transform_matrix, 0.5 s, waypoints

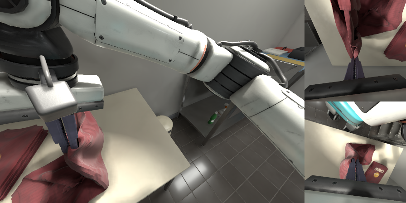R 261 191 330, -9 30 -95, -52 80 30, 4. L 440 310 328, 37 8 -93, -51 85 -13, 4. Base. Head 0 42. Camera 154 0 559, 74 0 -67, 0 -100 0
right matrix: -0.847 -0.523 -0.092 0.261 -0.524 0.797 0.299 0.191 -0.084 0.302 -0.950 0.330; gripper: 0.004
left matrix: -0.776 -0.513 0.367 0.440 -0.521 0.849 0.084 0.310 -0.354 -0.126 -0.927 0.328; gripper: 0.004
base: 0.000 0.000 0.000
head: 0.000 0.734

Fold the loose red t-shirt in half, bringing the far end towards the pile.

right matrix: -0.852 -0.516 -0.089 0.264 -0.517 0.802 0.300 0.188 -0.083 0.302 -0.950 0.330; gripper: 0.000
left matrix: -0.786 -0.497 0.367 0.444 -0.507 0.858 0.077 0.304 -0.354 -0.126 -0.927 0.328; gripper: 0.005
base: 0.000 0.000 0.019
